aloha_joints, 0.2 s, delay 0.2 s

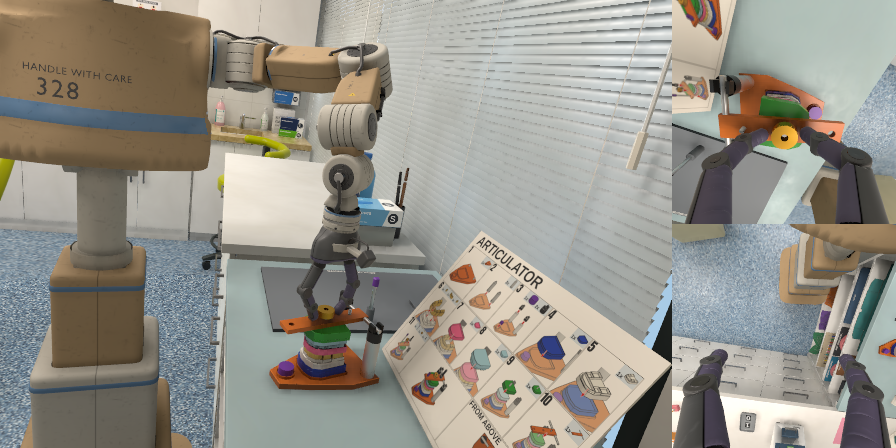R joints 142 28 -98 117 -84 49 89, 285 -197 424, 0 0 -100, 0 100 0, 126, tips 0 -74 146, 0 74 147. L joints 100 41 -124 82 -64 11 -121, 431 383 126, 0 0 -100, 31 -95 0, 36, tips 0 26 146, 0 -26 146. Torso joints 675. Base. Camera 1106 102 509, -88 36 -30, 33 93 15
[1.744, 0.724, -2.159, 1.430, -1.113, 0.189, -2.109, 0.28, 0.000, 0.026, 0.146, 0.000, -0.026, 0.146, 2.486, 0.491, -1.710, 2.050, -1.465, 0.849, 1.549, 1.00, 0.000, -0.074, 0.146, 0.000, 0.074, 0.147, 0.675, 0.000, 0.000, 0.000]

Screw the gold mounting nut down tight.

[1.648, 0.758, -1.965, 1.403, -1.237, 0.108, -1.209, 0.28, 0.000, 0.027, 0.146, 0.000, -0.025, 0.146, 2.486, 0.491, -1.710, 2.050, -1.465, 0.849, 1.549, 1.00, 0.000, -0.074, 0.146, 0.000, 0.074, 0.147, 0.675, 0.000, 0.000, 0.000]
